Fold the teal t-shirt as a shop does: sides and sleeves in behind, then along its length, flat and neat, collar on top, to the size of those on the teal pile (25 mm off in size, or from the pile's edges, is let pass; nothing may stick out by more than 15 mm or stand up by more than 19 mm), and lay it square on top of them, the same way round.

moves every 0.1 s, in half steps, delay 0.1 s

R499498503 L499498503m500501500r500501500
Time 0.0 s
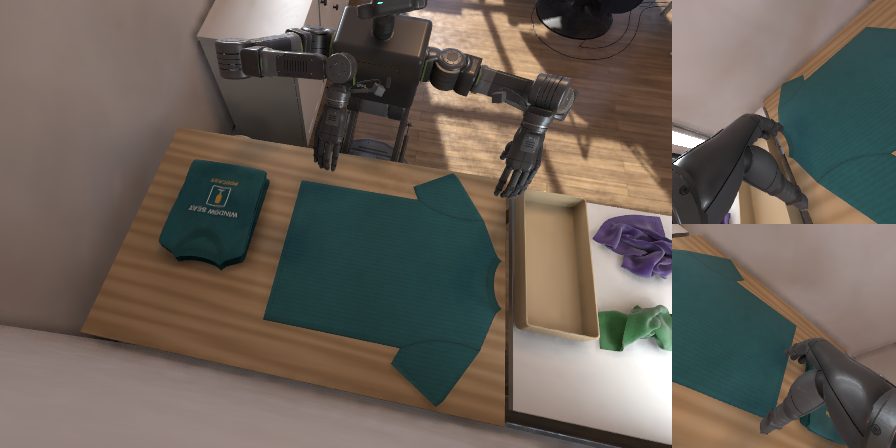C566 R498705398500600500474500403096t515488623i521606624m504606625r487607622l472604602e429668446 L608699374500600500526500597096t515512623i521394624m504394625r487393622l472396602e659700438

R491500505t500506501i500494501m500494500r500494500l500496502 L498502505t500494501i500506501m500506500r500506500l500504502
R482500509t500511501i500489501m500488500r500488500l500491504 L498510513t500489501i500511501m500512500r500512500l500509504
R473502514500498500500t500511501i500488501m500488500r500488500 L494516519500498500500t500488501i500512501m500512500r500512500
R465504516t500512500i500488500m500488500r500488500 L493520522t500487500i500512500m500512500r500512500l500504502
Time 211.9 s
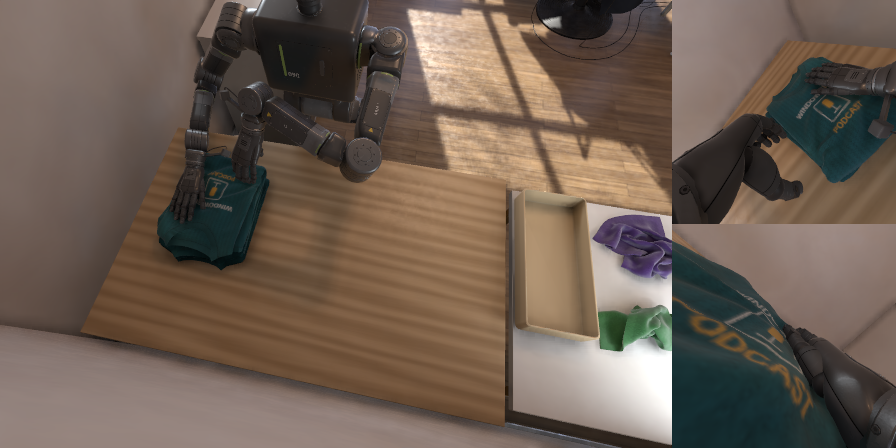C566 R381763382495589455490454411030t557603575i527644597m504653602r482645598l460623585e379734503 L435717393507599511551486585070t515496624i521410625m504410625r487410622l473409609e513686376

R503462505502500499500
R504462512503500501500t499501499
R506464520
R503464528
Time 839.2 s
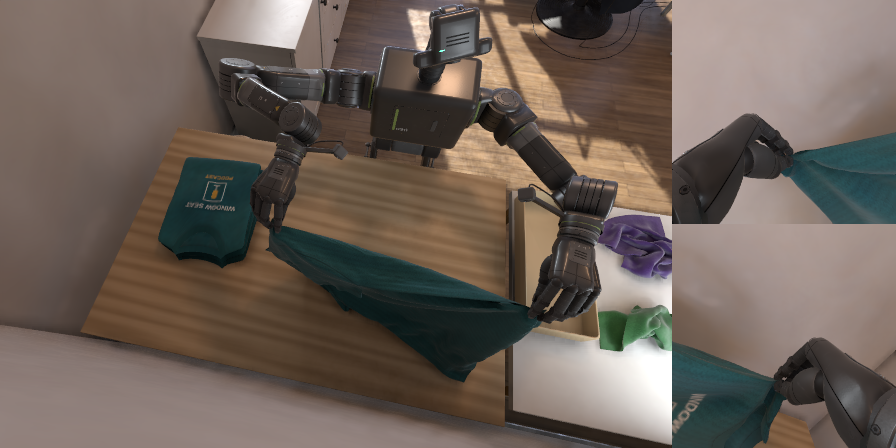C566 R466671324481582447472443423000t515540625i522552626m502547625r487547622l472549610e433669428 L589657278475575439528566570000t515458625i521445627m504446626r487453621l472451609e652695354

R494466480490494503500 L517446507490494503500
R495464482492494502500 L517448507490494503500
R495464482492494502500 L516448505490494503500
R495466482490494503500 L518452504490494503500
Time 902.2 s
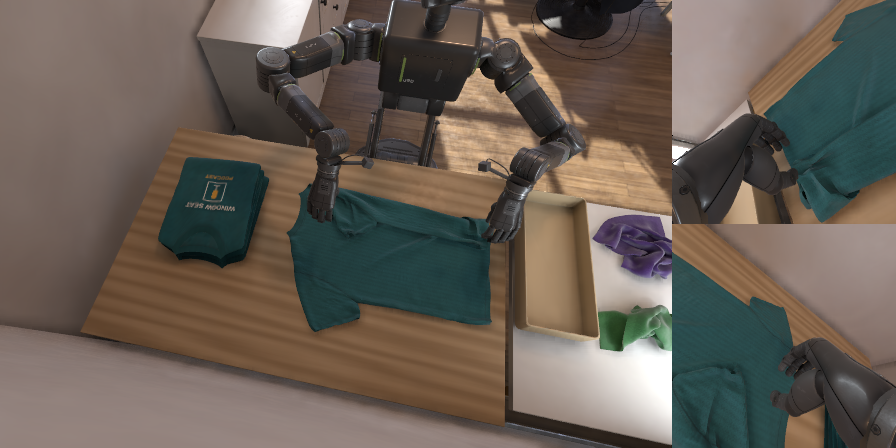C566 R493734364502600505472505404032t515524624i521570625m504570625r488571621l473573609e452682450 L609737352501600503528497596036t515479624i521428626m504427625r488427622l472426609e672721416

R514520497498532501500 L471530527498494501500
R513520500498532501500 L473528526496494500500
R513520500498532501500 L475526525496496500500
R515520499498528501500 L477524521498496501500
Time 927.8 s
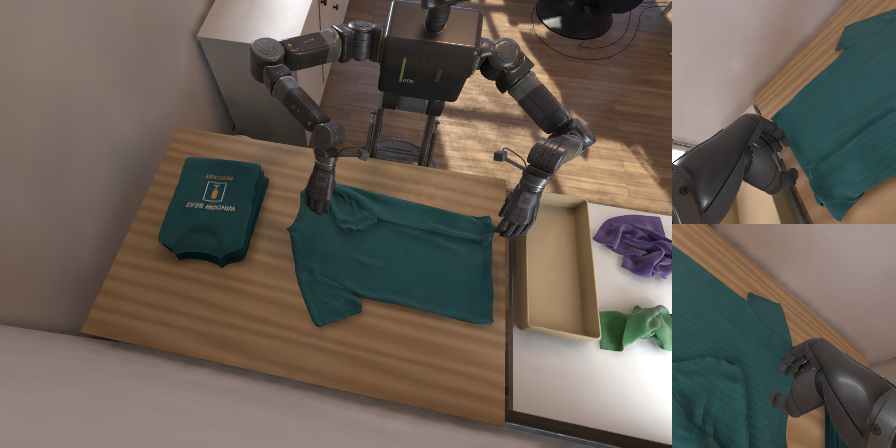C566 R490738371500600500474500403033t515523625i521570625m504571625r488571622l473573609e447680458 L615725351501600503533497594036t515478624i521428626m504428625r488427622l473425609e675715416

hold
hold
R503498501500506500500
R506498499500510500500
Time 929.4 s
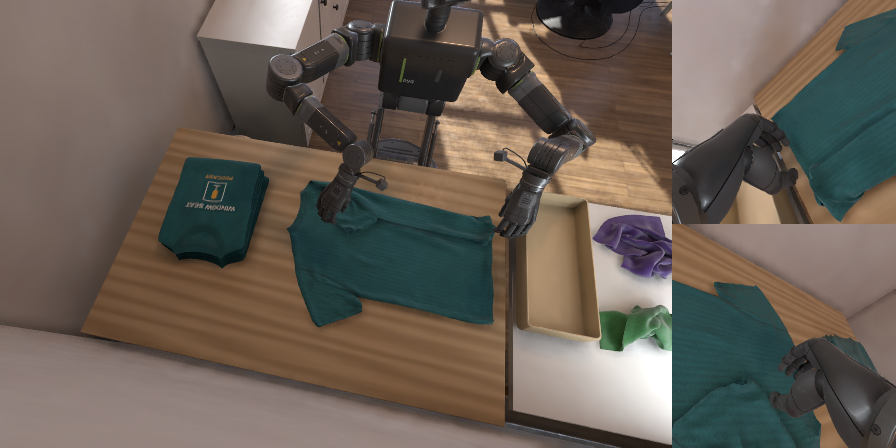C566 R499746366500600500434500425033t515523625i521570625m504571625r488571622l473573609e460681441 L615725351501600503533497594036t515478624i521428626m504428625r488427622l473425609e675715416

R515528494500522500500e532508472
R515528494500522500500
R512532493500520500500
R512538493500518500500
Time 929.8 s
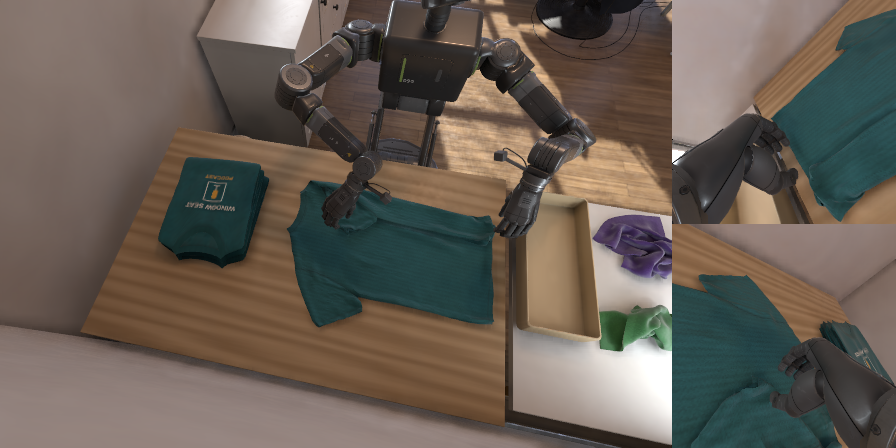C566 R503754364500600500421500439033t515523625i521570625m504571625r488571622l473573609e469684434 L615725351501600503533497594036t515478624i521428626m504428625r488427622l473425609e675715416

R507534496500514500500
R502532499500508500500
R501528502
R499522503
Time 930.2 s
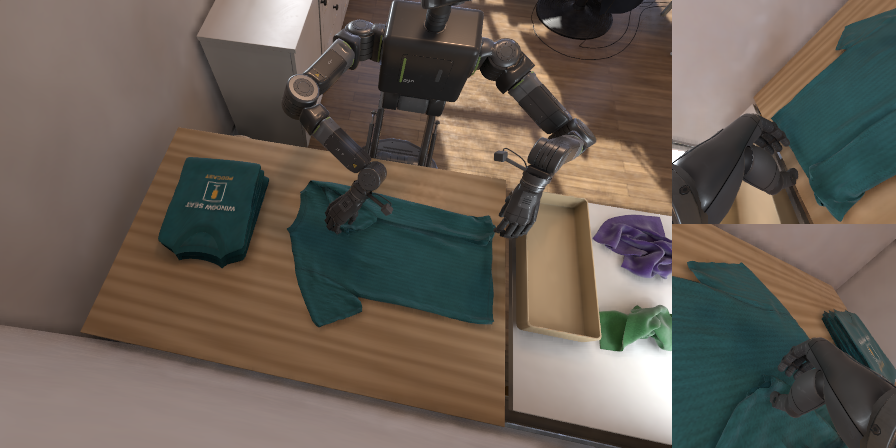C566 R504761363500600501417500444033t515523625i521570625m504571625r488571622l473573609e472688431 L615725351501600503533497594036t515478624i521428626m504428625r488427622l473425609e675715416

R496512502
hold
R499498503
hold
Rt500504500i500497500m500497500r500497500l500497500
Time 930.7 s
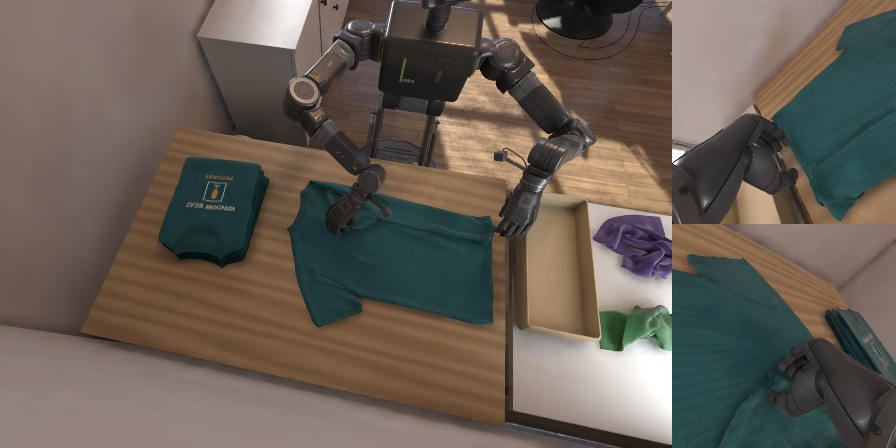C566 R504763363500600500417500444033t515523625i521570625m504571625r488571622l473573609e472690431 L615725351501600503533497594036t515478624i521428626m504428625r488427622l473425609e675715416

Rt500506500i500495500m500495500r500495500l500495500
Rt500506500m500495500l500495500
Rt500505500i500495500m500495500r500495500l500495500
Rt500505500i500495500m500495500r500495500l500495500
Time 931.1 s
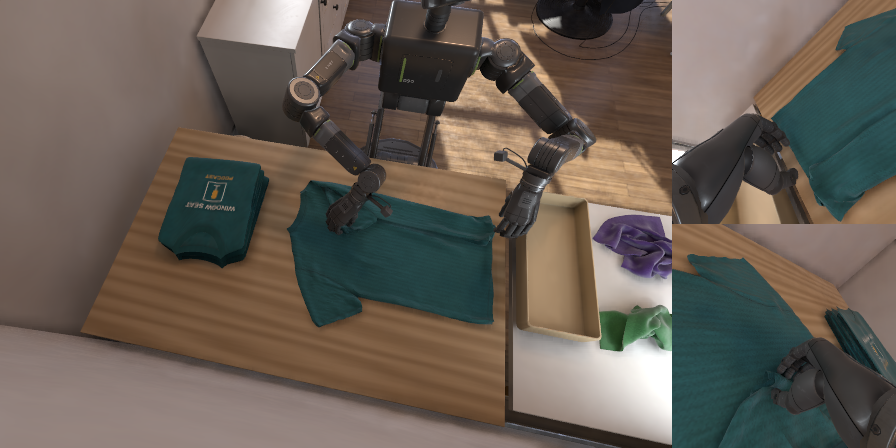C566 R504763363500600500417500444023t515528625i521566625m504566625r488566622l472568609e472690431 L615725351501600503533497594036t515478624i521428626m504428625r488427622l473425609e675715416

Rt500505500i500495500m500495500r500495500l500495500
Rt500505500i500495500m500495500r500495500l500495500
Rt500505500i500495500m500495500r500495500l500495500
Rt500506500i500495500m500495500r500495500l500495500
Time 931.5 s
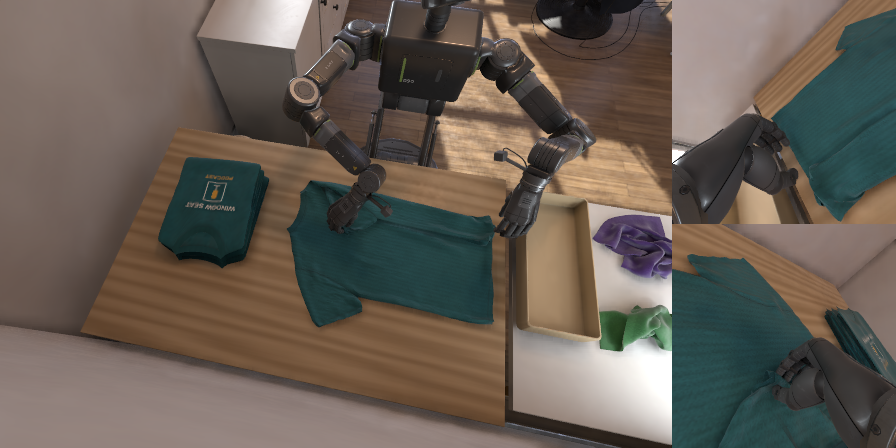C566 R504763363500600500417500444010t515534625i521559626m504559626r488559622l472561609e472690431 L615725351501600503533497594036t515478624i521428626m504428625r488427622l473425609e675715416

R499500503t500506500i500495500m500495500r500495500l500495500
Rt500506500i500494500m500494500r500495500l500495500
Rt500507500i500494500m500494500r500495500l500495500
Rt500509499i499493499m500494500r500495500l500495500
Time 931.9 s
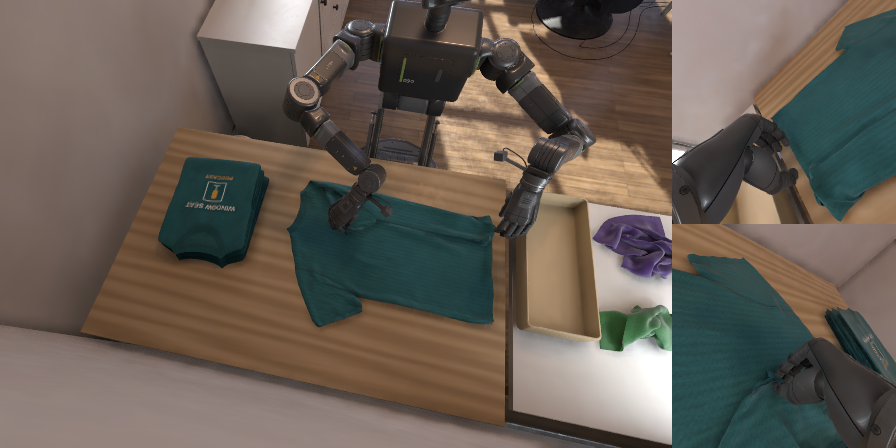C566 R504763363500600500417500444000t515538626i522554627m504553626r488553622l472555609e472690431 L615725351501600503533497594036t515478624i521428626m504428625r488427622l473425609e675715416

Ri499493498m500494499r500495500l501495500
Rt501518493i499489496m500495497r500496500l501496500
Rt503532486i498482492m501491495
Rt505542478i497476489m501489493
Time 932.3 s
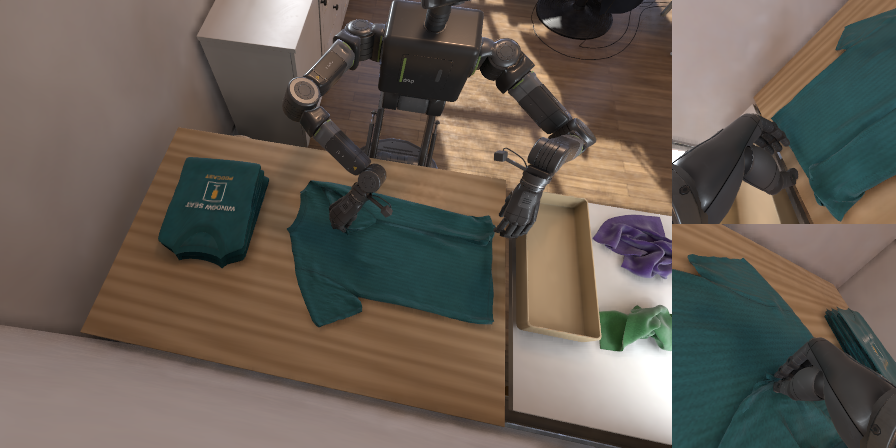C566 R504763363500600500417500444000t516540626i523553626m504550626r488548622l473549609e472690431 L615725351501600503533497594036t515478624i521428626m504428625r488427622l473425609e675715416

hold
R501500502
hold
hold
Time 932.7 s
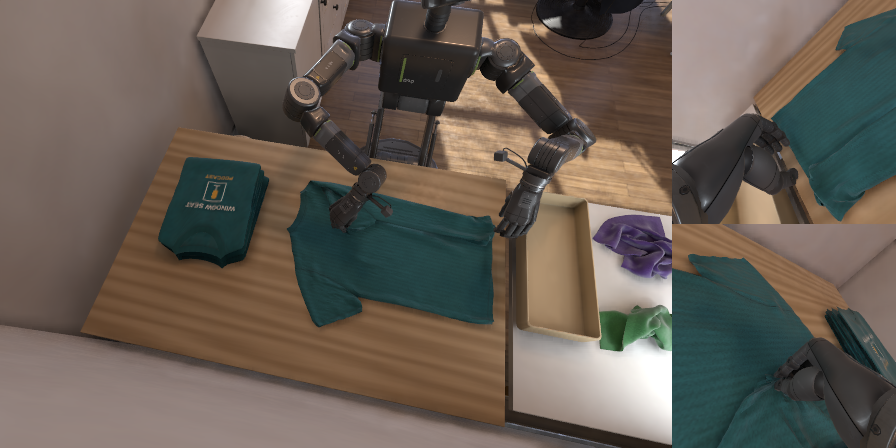C566 R504764363500600500417500444000t515542625i522553627m502550625r488547622l473549609e472690431 L615725351501600503533497594036t515478624i521428626m504428625r488427622l473425609e675715416

R500500504t505539479
hold
R502500504
R502500504500502500500
hold
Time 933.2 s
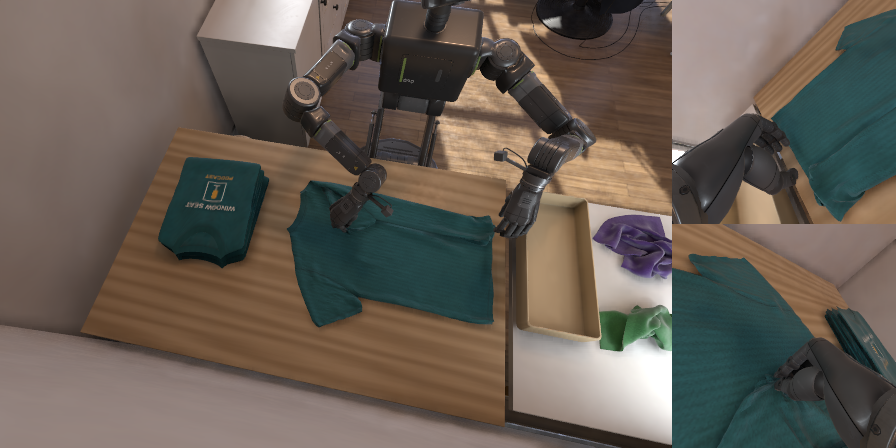C566 R505764363500600500417500444000t515542625i522553627m502550625r488547622l473549609e472690431 L615725351501600503533497594036t515478624i521428626m504428625r488427622l473425609e675715416

hold
R502498504
hold
hold
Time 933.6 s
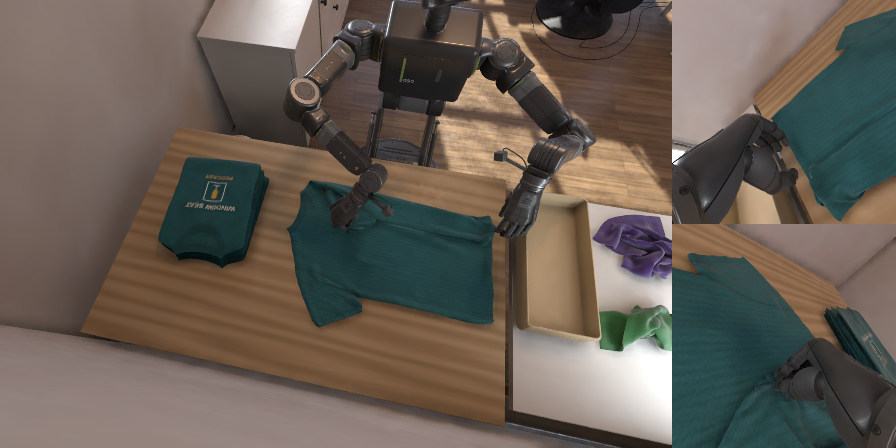C566 R505763363500600501417500445000t515542625i522553627m502550625r488547622l473549609e472690431 L615725351501600503533497594036t515478624i521428626m504428625r488427622l473425609e675715416

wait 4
R499492503
R499484503
R498478501e501484502
R496474502498502501500
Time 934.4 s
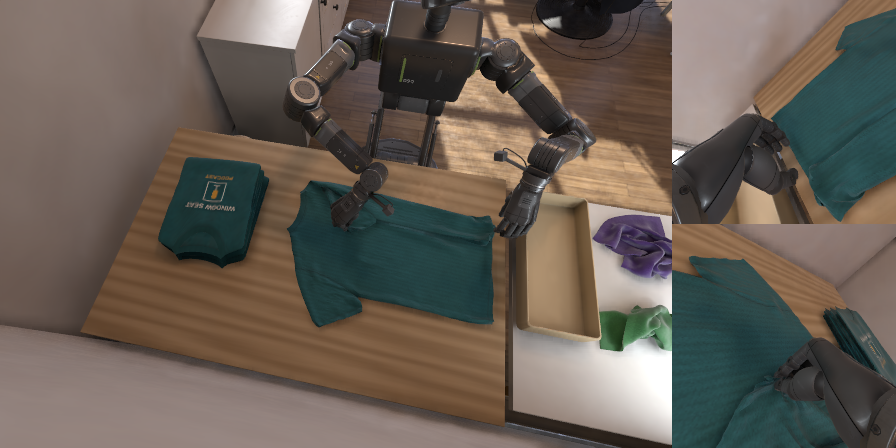C566 R505762364500600500417500445000t515542625i522553627m502550625r488547622l473549609e472690431 L615725351501600503533497594036t515478624i521428626m504428625r488427622l473425609e675715416

R496470502
R496468502500504500500
R494466501
R494464501500504500500
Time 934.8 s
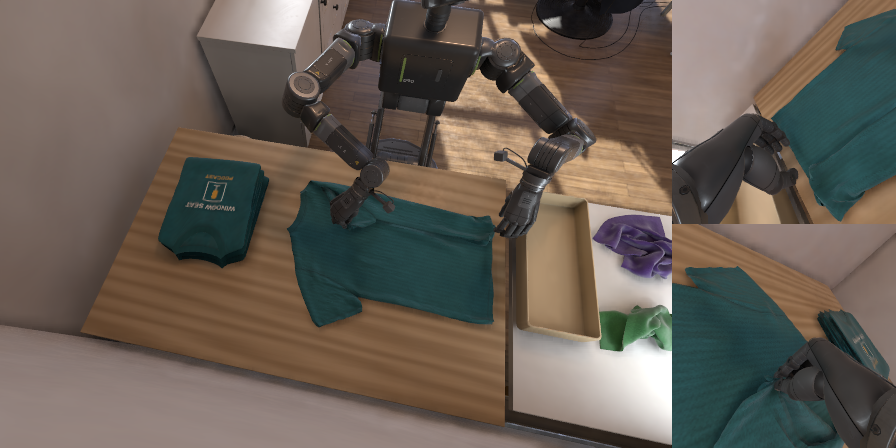C566 R505756363499600500416500446000t515542625i522553627m502550625r488547622l473549609e472686431 L615725351501600503533497594036t515478624i521428626m504428625r488427622l473425609e675715416

R494464501500506500500
R494466501500506500500
R495470503500506500500
R493472504
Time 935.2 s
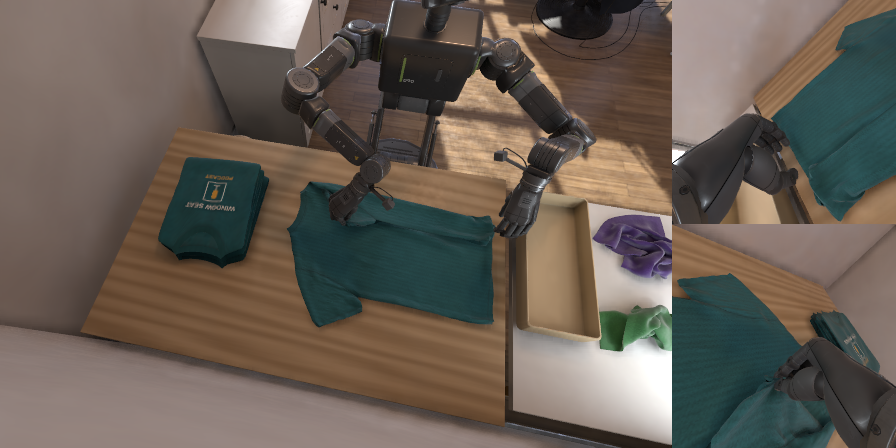C566 R504749363499600500414500450000t515542625i522553627m502550625r488547622l473549609e472683432 L615725351501600503533497594036t515478624i521428626m504428625r488427622l473425609e675715416

R494476501499504498500
R494482501e503486501
R496488502500502500500e504488500
hold
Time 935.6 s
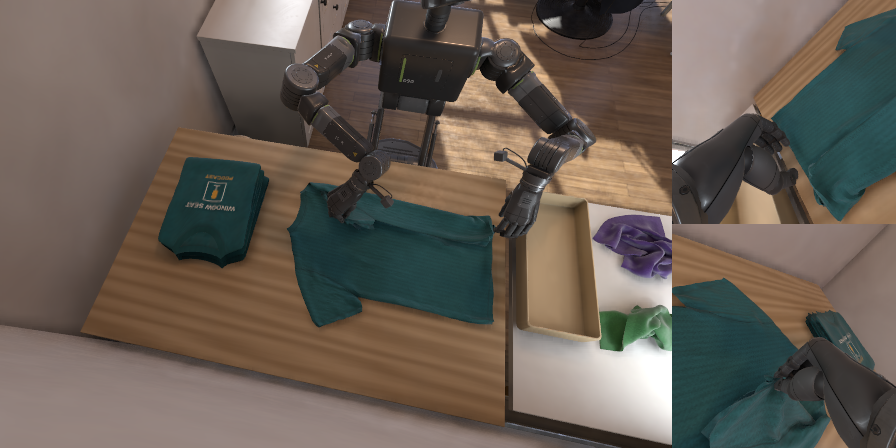C566 R503745363500600500412500452000t515542625i522553627m502550625r488547622l473549609e472681433 L615725351501600503533497594036t515478624i521428626m504428625r488427622l473425609e675715416

hold
hold
hold
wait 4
R499504498503500496500
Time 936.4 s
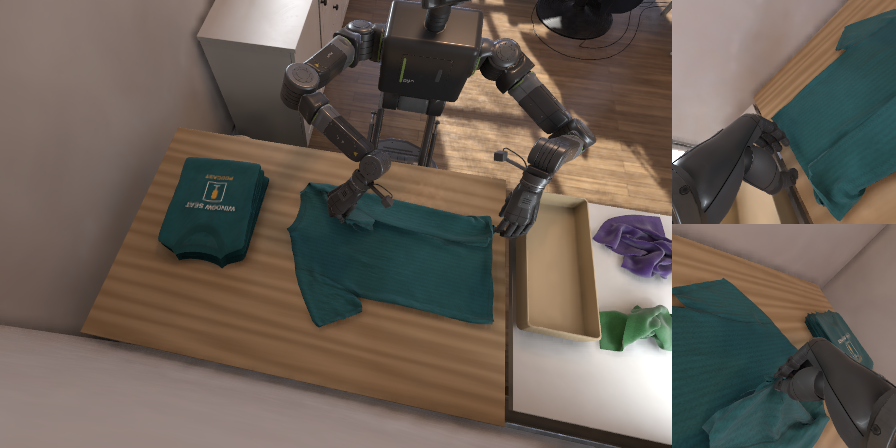C566 R503744363500600500412500452000t515542625i522553627m502550625r488547622l473549609e472680433 L615725351501600503533497594036t515478624i521428626m504428625r488427622l473425609e675715416

R501510493504500491500
R502516490505500488500
R503518489507500487500
R503520489508500485500
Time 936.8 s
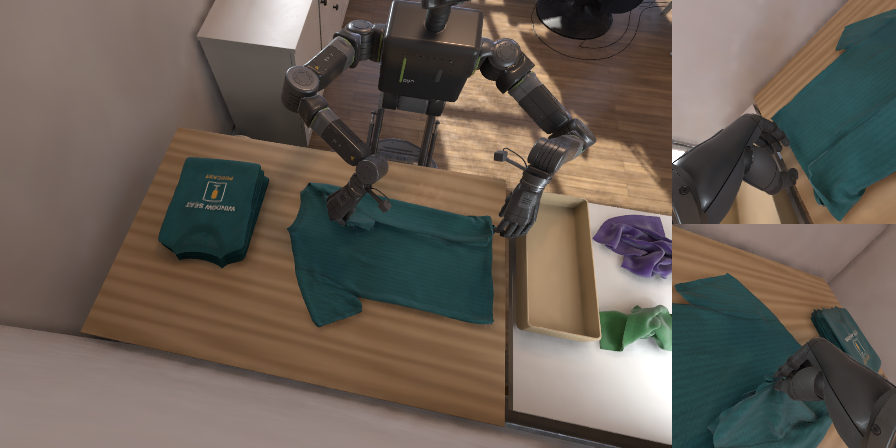C566 R504748361507600505413509452000t515542625i522553627m502550625r488547622l473549609e472683432 L615725351501600503533497594036t515478624i521428626m504428625r488427622l473425609e675715416

R502518490507500483500
R499520489509502482500
R499520489509502482500
R499520489509502482500
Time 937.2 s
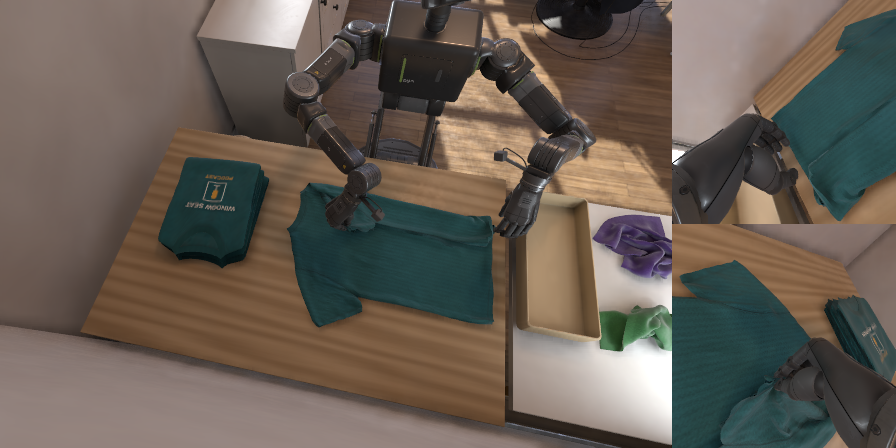C566 R505752358521597511414523454000t515542625i522553627m502550625r488547622l473549609e472687431 L615725351501600503533497594036t515478624i521428626m504428625r488427622l473425609e675715416

R497518490509502484500
R498516492508502485500
R497514495506502486500
R495512496505502488500
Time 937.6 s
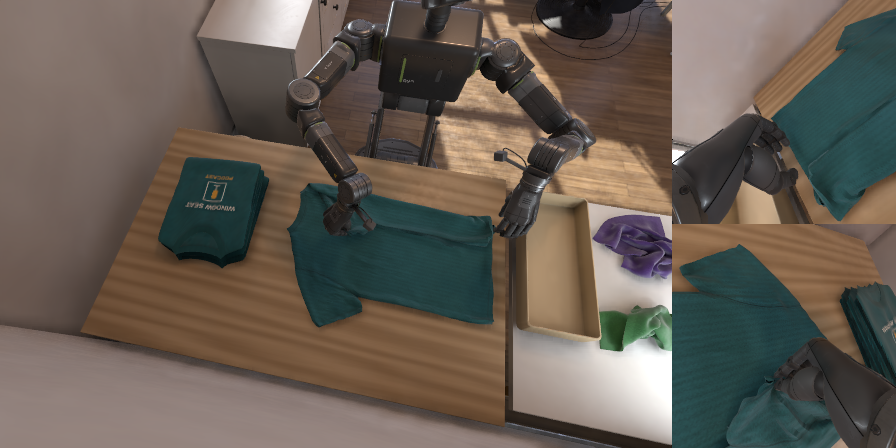C566 R505756357531594516417534457000t515542625i522553627m502550625r488547622l473549609e473691430 L615725351501600503533497594036t515478624i521428626m504428625r488427622l473425609e675715416

R495508496504502491500
R499504498503502494500
hold
hold
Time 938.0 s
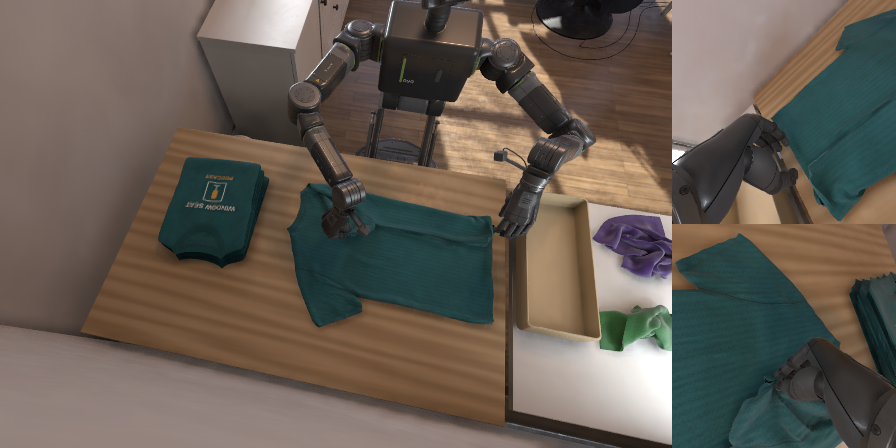C566 R505758356537591518418541459000t515542625i522554627m502550625r488547622l473549609e474693429 L615725351501600503533497594036t515478624i521428626m504428625r488427622l473425609e675715416

hold
hold
hold
R496496502
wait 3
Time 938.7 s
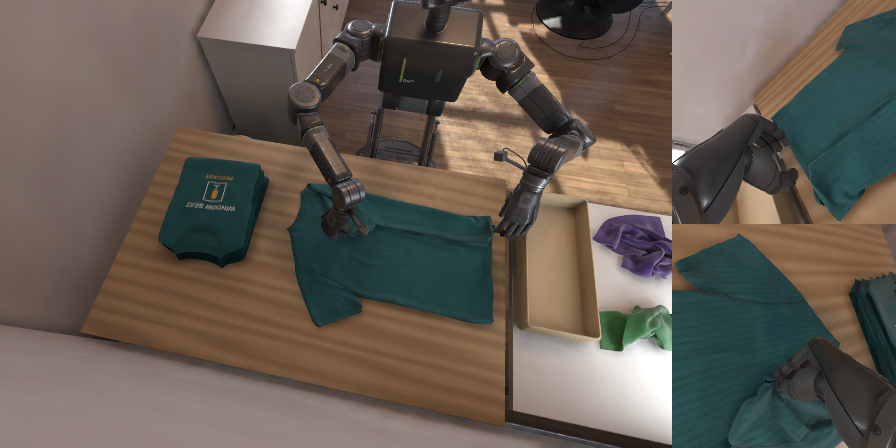C566 R504757356536591518418541459000t515542625i522554627m502550625r488547622l473549609e474693430 L615725351501600503533497594036t515478624i521428626m504428625r488427622l473425609e675715416

R496498502t504534483i497479491m502493496r499502500l499502500
R496498500t502512494i498495497m501505499r499507500l498510501
R493498499t500487499i499514499m501515500r499526502l499523501
R493498499501500497500t500479500i499518500m500519501r500525500l500524500
R491496500t501473500i500520498m502516500r501519500
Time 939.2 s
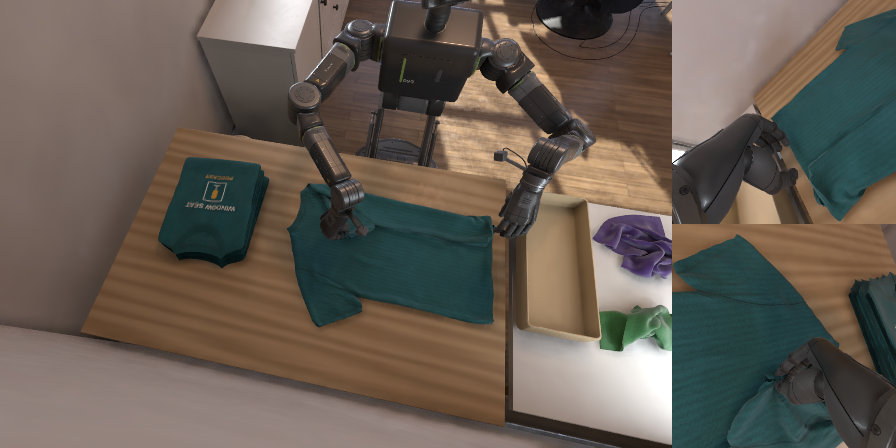C566 R503757355537591518418541459006t515539624i521560626m503559625r486563623l471565611e474693430 L615725351501600503533497594036t515478624i521428626m504428625r488427622l473425609e675715416

R490496498t500484500i500511499m501512500r501507498l501508499
R490496498501500497500t500494500i500504499
R492498498
R493498499t500501500i500499500
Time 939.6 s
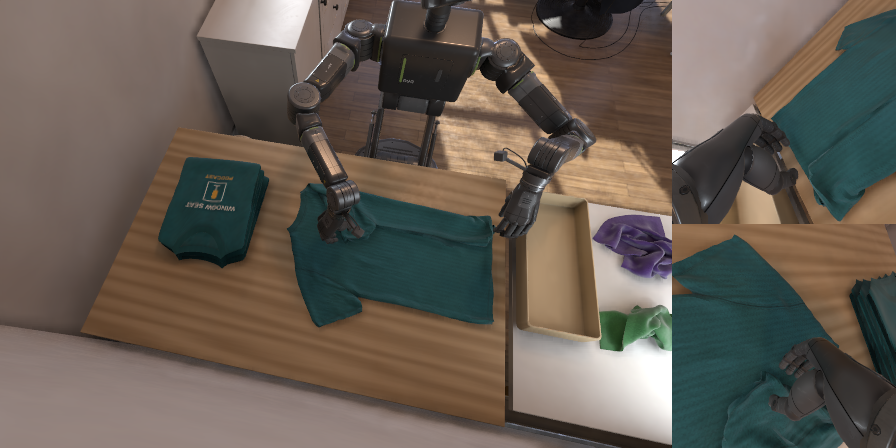C566 R502757354538590519419543460041t515518624i521575625m504574625r488575621l472577609e474694430 L615725351501600503533497594036t515478624i521428626m504428625r488427622l473425609e675715416

R493496499
R493496499
R493496499
R493486499499496503500
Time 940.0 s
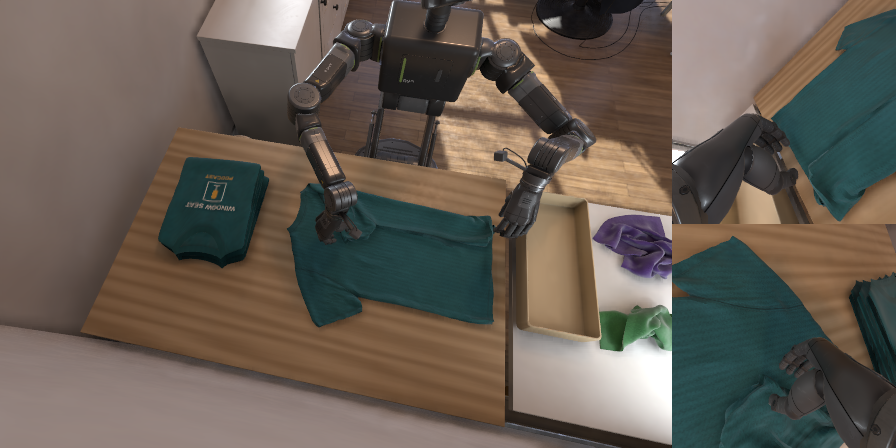C566 R500757354538590519419543460040t515519624i521574625m504575625r488575621l472577609e474694430 L615725351501600503533497594036t515478624i521428626m504428625r488427622l473425609e675715416

R492472498497494506500
R491462496494492510500
R490464498493490513500e501472502
R489464501492486511500
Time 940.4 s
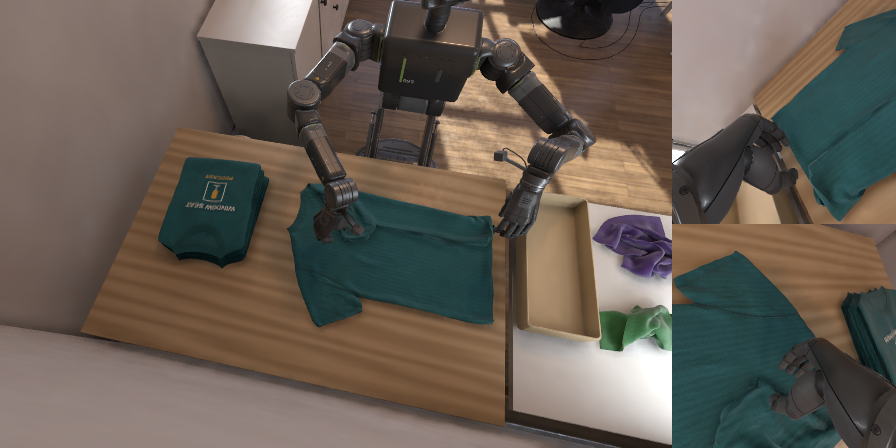C566 R498751353532593518419537455040t515519624i521574625m504575625r488575621l472577609e474692430 L615725351501600503533497594036t515478624i521428626m504428625r488427622l473425609e675715416

R488464502493482508500
R487464505492478506500
R487464505490476507500
R485464506490476507500
